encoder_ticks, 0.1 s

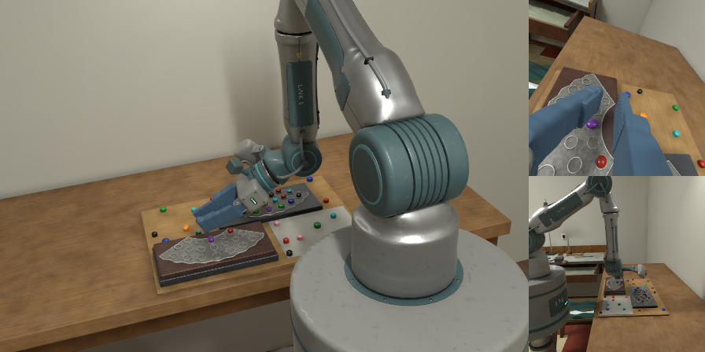R joints -20 51 127 104 60 -2, 374 349 86, -8 86 -50, 99 13 6, 21. Torso joints 291. Base. Camera -724 154 755, 88 5 -47, 1 -100 -8
1816,2631,3497,3234,2729,2023,21,291,0,0,2048

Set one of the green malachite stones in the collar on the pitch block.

1793,2643,3406,3210,2705,2102,21,291,0,0,2048
